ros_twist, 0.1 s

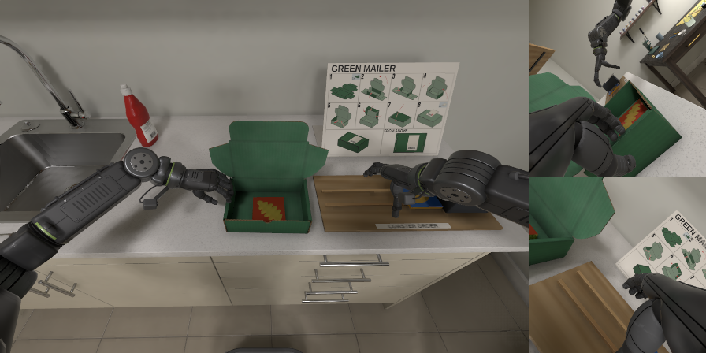R 467 -287 1014, 4 2 -100, 97 22 5, 81, tips 13 -23 96, 18 101 96, 3 102 97, -11 102 95, -24 99 77. L 475 115 978, 6 -38 -92, 0 92 -38, 28, tips 12 -19 105, 18 -60 106, 3 -60 105, -10 -60 102, -23 -62 92. Base. Head 0 48. Camera 131 0 1449, 67 0 -74, 0 -100 0

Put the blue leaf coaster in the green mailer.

right_twist: {linear: {x: 0.096, y: -0.243, z: -0.021}, angular: {x: 0.02, y: 0.01, z: -0.27}}
right_gripper: {position: 0.081}
right_thumb: {thumb_x: 0.000, thumb_y: 0.000, thumb_z: 0.000}
right_index: {index_x: 0.000, index_y: 0.000, index_z: 0.000}
right_middle: {middle_x: 0.000, middle_y: 0.000, middle_z: 0.000}
right_ring: {ring_x: 0.000, ring_y: 0.000, ring_z: 0.000}
right_little: {little_x: 0.000, little_y: 0.000, little_z: 0.000}
left_twist: {linear: {x: 0.000, y: 0.000, z: 0.000}, angular: {x: 0.00, y: 0.00, z: 0.00}}
left_gripper: {position: 0.026}
left_thumb: {thumb_x: 0.000, thumb_y: 0.000, thumb_z: 0.000}
left_index: {index_x: 0.000, index_y: 0.000, index_z: 0.000}
left_middle: {middle_x: 0.000, middle_y: 0.000, middle_z: 0.000}
left_ring: {ring_x: 0.000, ring_y: 0.000, ring_z: 0.000}
left_little: {little_x: 0.000, little_y: 0.000, little_z: 0.000}
cmd_vel: {linear: {x: 0.000, y: 0.000}, angular: {z: 0.00}}
head: {pan: 0.00, tilt: 0.00}
